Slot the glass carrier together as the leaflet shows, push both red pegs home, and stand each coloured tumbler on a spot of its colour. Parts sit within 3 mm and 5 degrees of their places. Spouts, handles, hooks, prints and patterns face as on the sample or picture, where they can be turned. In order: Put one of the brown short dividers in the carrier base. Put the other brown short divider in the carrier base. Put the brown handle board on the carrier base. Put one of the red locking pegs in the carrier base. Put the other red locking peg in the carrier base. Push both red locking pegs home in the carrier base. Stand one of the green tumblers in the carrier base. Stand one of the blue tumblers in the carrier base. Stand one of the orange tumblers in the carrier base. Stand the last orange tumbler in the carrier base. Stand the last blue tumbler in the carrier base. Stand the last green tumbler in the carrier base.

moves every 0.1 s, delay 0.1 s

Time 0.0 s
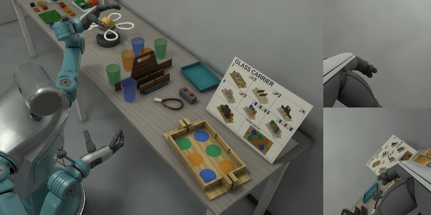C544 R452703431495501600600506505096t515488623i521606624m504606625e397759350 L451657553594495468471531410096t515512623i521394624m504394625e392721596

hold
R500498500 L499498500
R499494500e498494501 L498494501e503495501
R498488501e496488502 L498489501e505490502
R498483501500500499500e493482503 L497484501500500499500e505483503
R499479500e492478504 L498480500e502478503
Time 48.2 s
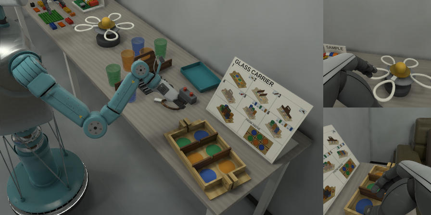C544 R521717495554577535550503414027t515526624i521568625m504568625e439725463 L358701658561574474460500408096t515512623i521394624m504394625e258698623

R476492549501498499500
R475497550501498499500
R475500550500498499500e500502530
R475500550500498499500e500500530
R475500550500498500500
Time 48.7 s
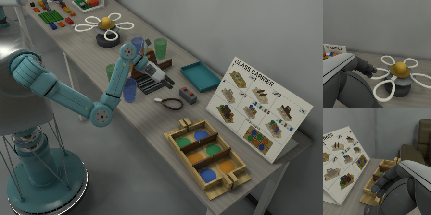C544 R509714522555575536553502415027t515526624i521568625m504568625e439726479 L358701658561574474460500408096t515512623i521394624m504394625e258698623

R475500550500498500500
R475500550500498499500
R475501550500498499500
R475501550500498499500e484500541
R475501550500498499500e482499541
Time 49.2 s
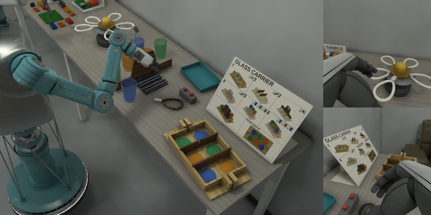C544 R496715548554575538556501417027t515526624i521568625m504568625e435726500 L358701658561575474460500408096t515512623i521394624m504394625e258698623

R475503550500498499500
R475505549500498499500
R475506549501498499500
R476508549501498499500e491488526
R477514546500498499500e500484519
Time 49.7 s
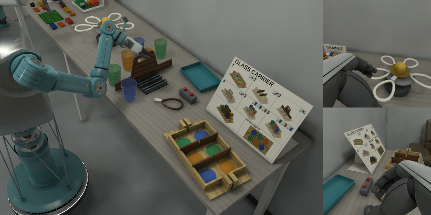C544 R483717575554574540559501419027t515526624i521568625m504568625e427722518 L358701658561574474460500408096t515512623i521394624m504394625e258698623

R481520539500498499500e502485514
R488524524e502494505
R495525509e503501497
R500518501e503503495
hold
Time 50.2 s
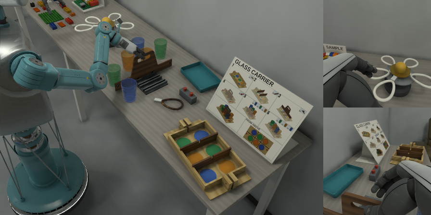C544 R478728586555573541560500420027t515526624i521568625m504568625e428719520 L358701658561574474460500408096t515512623i521394624m504394625e258698623

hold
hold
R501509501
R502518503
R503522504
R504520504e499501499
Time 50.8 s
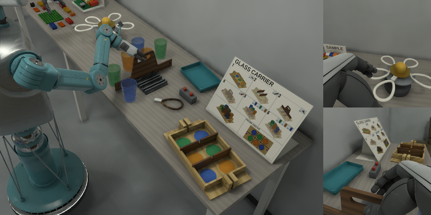C544 R478733587554573541560500420027t515526624i521568625m504568625e427721520 L358701658561574473460500408096t515512623i521394624m504394625e258698623

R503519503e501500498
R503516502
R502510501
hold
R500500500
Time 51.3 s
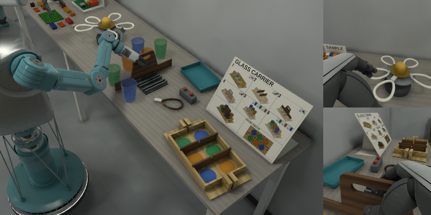C544 R480741588554573541560500420027t515526624i521568625m504568625e427721520 L358701658561574473460500408096t515512623i521394624m504394625e258698623

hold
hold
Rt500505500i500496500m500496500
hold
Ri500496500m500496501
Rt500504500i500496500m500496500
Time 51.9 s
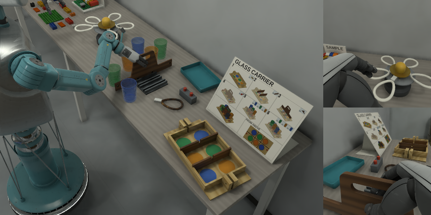C544 R480741588554573541560501420019t515530624i521564625m505564625e427721520 L358701658561574473460500408096t515512623i521394624m504394625e258698623

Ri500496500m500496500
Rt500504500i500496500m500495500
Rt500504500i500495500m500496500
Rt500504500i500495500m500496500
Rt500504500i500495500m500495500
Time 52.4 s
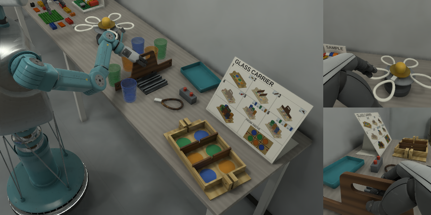C544 R480741588554573541560501420007t515536624i521557625m505558625e427721520 L358701658561574473460500408096t515512623i521394624m504394625e258698623

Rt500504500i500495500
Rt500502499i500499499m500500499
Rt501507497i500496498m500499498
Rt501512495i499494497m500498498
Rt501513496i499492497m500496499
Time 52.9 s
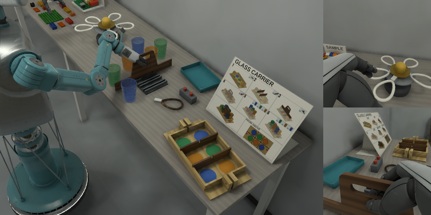C544 R480741588554573541560501420004t515537624i521556625m504557625e427721520 L358701658561574473460500408096t515512623i521394624m504394625e258698623

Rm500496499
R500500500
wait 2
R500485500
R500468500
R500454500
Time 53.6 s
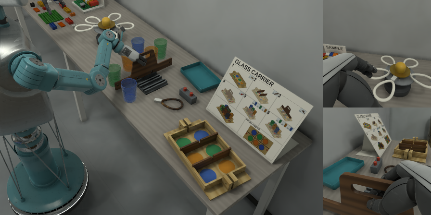C544 R480735588554573541560501420003t515538624i521556625m504556625e428719520 L358701658561574473460500408096t515512623i521394624m504394625e258698623

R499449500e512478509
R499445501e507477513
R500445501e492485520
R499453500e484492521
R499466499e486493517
